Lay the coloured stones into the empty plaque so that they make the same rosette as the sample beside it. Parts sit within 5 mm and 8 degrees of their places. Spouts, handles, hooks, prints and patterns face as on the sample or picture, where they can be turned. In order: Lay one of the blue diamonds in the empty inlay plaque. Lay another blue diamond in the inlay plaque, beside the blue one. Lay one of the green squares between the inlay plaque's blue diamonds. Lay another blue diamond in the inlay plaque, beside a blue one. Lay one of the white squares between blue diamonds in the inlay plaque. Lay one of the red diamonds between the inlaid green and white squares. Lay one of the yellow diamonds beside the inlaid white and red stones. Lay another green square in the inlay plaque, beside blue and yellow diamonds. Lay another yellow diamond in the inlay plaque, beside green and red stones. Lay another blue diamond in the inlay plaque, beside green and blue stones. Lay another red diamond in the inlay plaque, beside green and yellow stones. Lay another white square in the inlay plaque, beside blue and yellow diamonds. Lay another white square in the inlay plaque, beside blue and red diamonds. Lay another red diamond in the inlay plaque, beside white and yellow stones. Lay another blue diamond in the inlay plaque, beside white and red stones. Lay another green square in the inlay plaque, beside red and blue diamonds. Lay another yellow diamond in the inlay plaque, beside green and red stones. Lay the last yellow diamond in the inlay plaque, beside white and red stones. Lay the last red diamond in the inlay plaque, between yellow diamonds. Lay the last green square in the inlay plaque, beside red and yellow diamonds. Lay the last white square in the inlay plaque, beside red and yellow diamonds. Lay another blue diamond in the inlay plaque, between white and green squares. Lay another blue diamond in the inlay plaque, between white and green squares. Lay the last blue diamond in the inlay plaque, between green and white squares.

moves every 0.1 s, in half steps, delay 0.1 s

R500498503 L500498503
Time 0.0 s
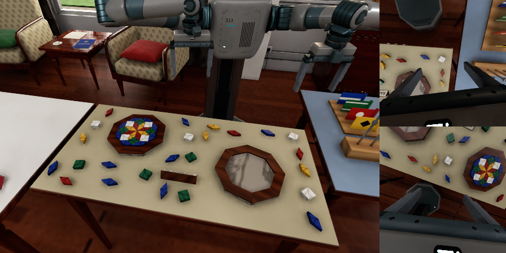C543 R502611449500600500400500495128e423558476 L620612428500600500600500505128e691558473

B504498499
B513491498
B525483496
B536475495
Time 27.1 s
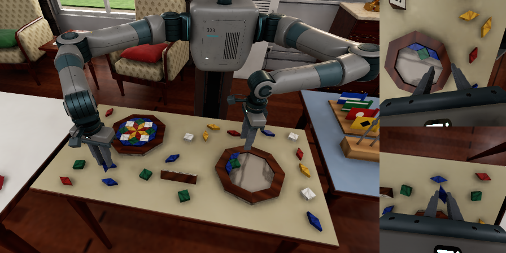C543 R428657369499600500402499520023e393582446 L558655397500600500495500600051e640576415

R649496492501484498500 L530498544500514500500
R650496490501484498500 L530498544500514500500
R650498490500482500500 L530498544503514500500e525498513
R650498490500482500500 L531498542503514500500e527496514
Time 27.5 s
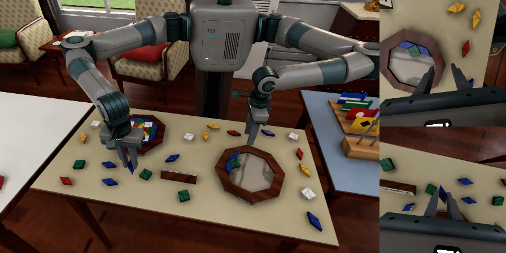C543 R452657367500600500401500511023e402582436 L562655403500600499503501600051e646576417

R649498492500482500500 L530498544502514501500e530494517
R647498491500484500500 L530500544500514500500e528500516
R647496491498484499500 L530500544500514500500e530500517
R649496489498484499500 L528498543500516500500
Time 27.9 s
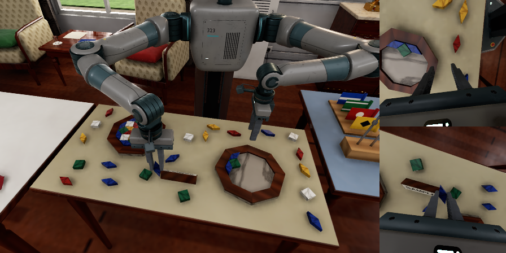C543 R476657365499600500400499501023e415582425 L567655410500600500511500599051e650575420

R647498491498484499500 L529498541500516500500
R649498492500482500500 L528498543500514500500
R649498492500482500500 L530498544500514500500
R649498492500482500500 L530498544500514500500
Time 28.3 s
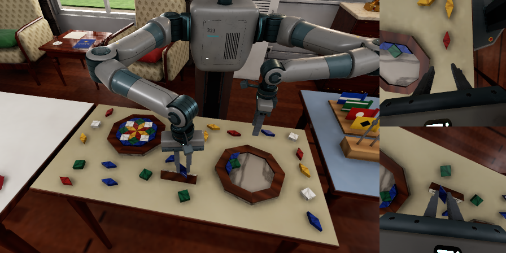C543 R502657363499600500400499490023e437582413 L572655417500600500520501598051e656575423

R647498491498484499500e626502456 L530498544501514498500
R646500490498484499500e630502464 L528500543501514498500
R642506492498484499500 L527500542501514498500
R629510492498484499500 L525498538500514500500
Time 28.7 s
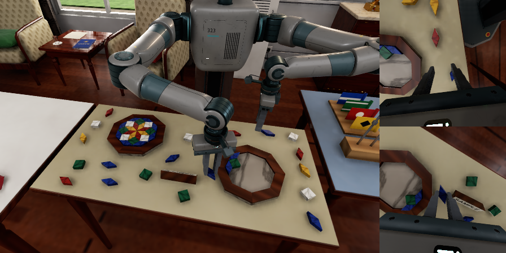C543 R523657362499600500402499482023e452582408 L576655423500600500527500596051e660575426

R611516494498484499500 L520498534500514500500
R580514496498488499500 L514498525
R546508498498492499500 L507498515500506500500
hold
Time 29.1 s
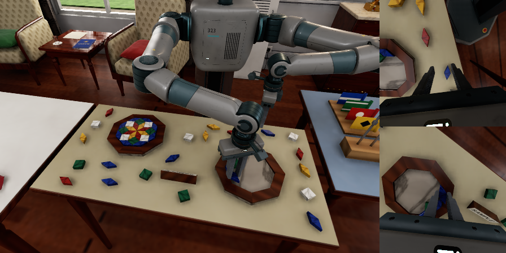C543 R542659361499600500403499474023e470584405 L580655428500600500534501594051e663575428

R504500501
L498498503
hold
hold
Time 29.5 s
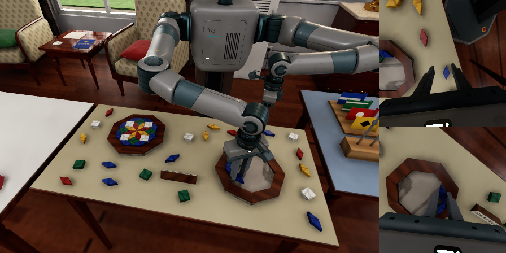C543 R545660360500600500404500472023e472585405 L580655429500600500535500594051e664575429

hold
R496496502 L496498502
R493498503
hold
L496498502
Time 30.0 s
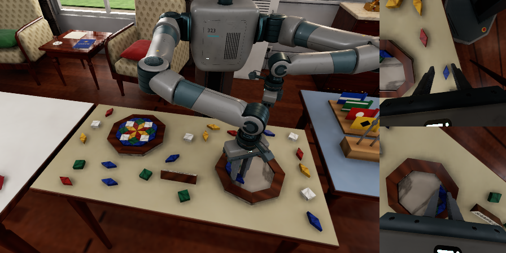C543 R545660360500600500404500472023e472584405 L580655429500600500535500594051e664575429

hold
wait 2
R499508502
R497516500
R497524500
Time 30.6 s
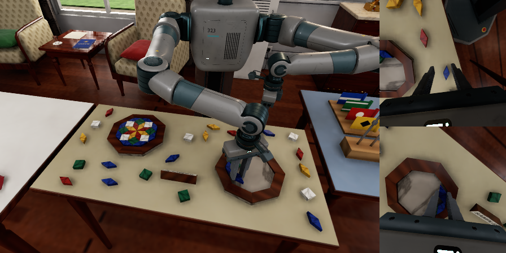C543 R545660360500600500404500472023e472585405 L580655429500600500535500594051e664575429

R497522500
R494520501
R493516503
R492510501
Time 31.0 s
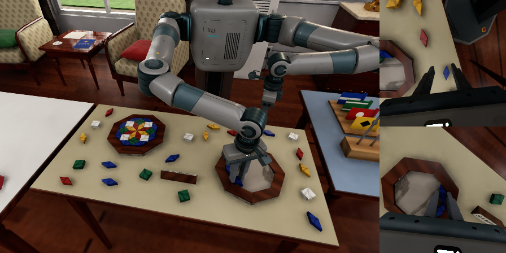C543 R544664360500600500404500472023e472587405 L580655429500600500535500594051e664575429

R494506501500500500510
R497500500500500500507
hold
R499498502
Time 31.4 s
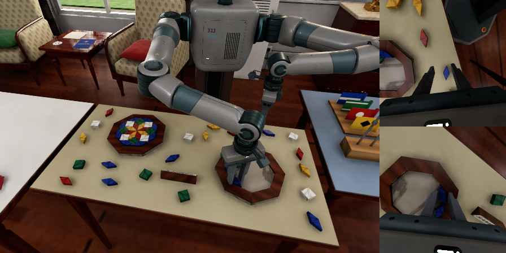C543 R544666360500600500404500472030e472588405 L580655429500600500535500594051e664575429

R496496502 L496498502
R493482503500502500500 L487500501
R489466502500508500500 L473500500
R473460503500520500500 L458502497
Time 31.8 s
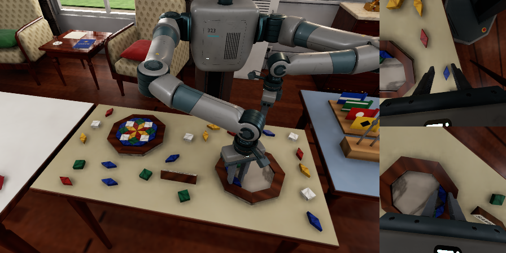C543 R543665360500600500404500473030e472588405 L579655429500600500535500594051e663575428

R450464504500532500510 L445502494e444498462
R419472503501540498500 L436502493
R393476501501546498500 L429502493
R370482502500548500500 L426504493
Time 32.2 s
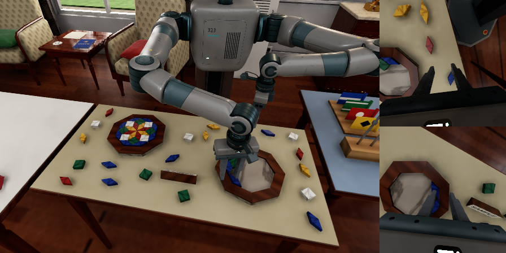C543 R535659360500600500401500490040e465584405 L571656428500600500535500594051e655575423

R357490503500548500500 L426504493500500500500
R352494504500548500500 L428504494
R350498502500548500500 L429502493
R350498502500550500500 L429504493e425504470
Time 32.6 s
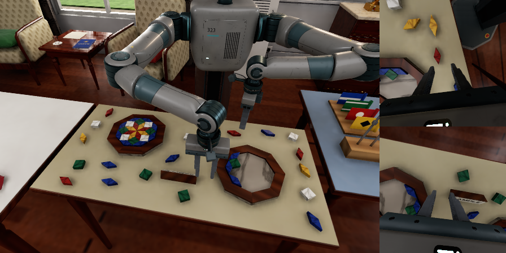C543 R513658360500600500401500516040e446583409 L559657426500600500535500594051e643576416

R350498502500550500500 L429504493e428502473
R347498503500550500500 L429504493
R349498504500548500500 L429502493
R349498504502548501500 L429504493
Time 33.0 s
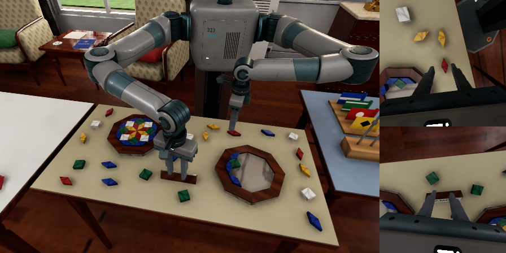C543 R488658359500600499410501543040e428583417 L548657425500600500535500594051e631576411

R350498502502548501500e421496551 L429504493
R350498502502550501500 L430504494
R350496502500550500500 L431504492
R350498502500550500500 L431504492
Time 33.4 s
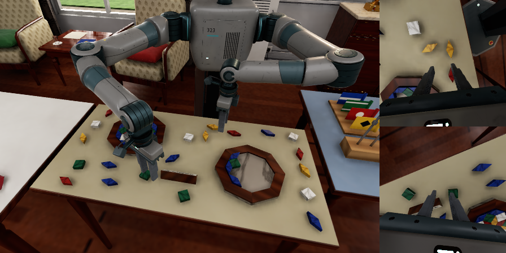C543 R464658359500600500425500566040e414582426 L536658423500600500535500594051e620578408

R350498502499548502500 L430504491
R350498502499548502500 L429502493
R350496502500548503500 L430502494
R350496502502550501500 L430502494
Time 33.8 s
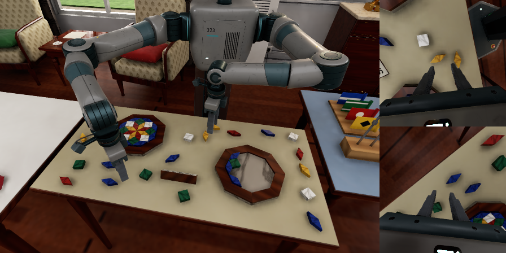C543 R440658359501600500445500584040e403583435 L525659421501600500535500594051e608579406

R352496504500550500500e468498534 L431504492e432504498
R352498504499550502500 L431504492
R353498502499548502500 L431504492
R354502503499548502500 L431504492
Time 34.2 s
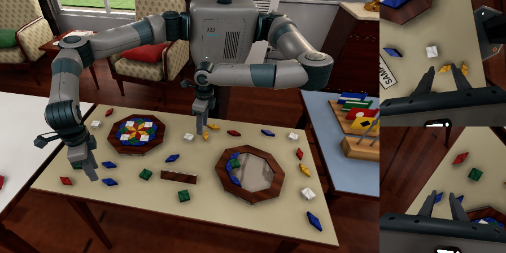C543 R415658359501600500470500595040e397583441 L513660420501600500535500594051e597579406

R360506502499548502500 L434502492
R377512502499548502500 L443502493
R402514503499542502500 L454500496
R439512503500530503500 L472500497
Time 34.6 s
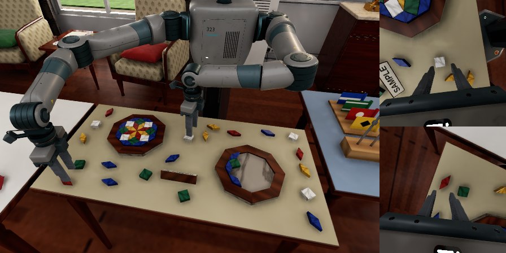C543 R393660359501600500496500600040e394584444 L503661418501600500535500594051e587581406

R469506502
L497498500
hold
R500496503 L500498503
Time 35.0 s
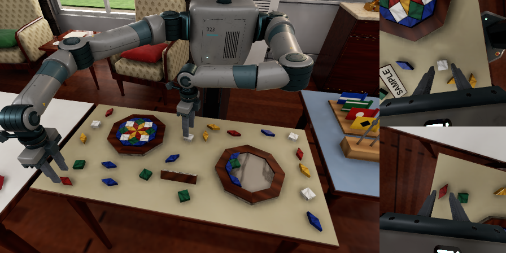C543 R388661359500600500506500600040e395585444 L500661418500600500535500594051e584581406

hold
hold
R503496502
R506494502 L505498504
L506498502
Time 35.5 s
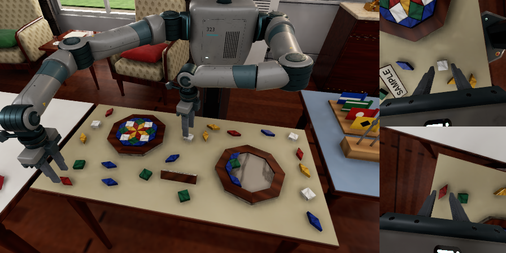C543 R387661359500600500506500600040e395585444 L500661418500600500535500594051e583581406

hold
hold
hold
L502518501
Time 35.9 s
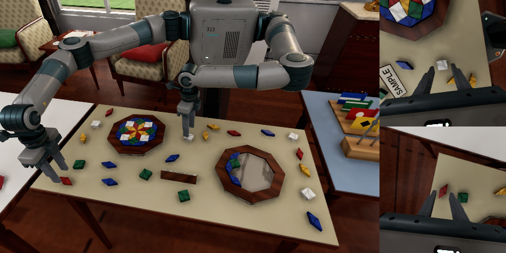C543 R388661359500600500506500600040e395585444 L500661418500600500535500594051e584581406

L502536501
L502544501
L502540501
L502528501
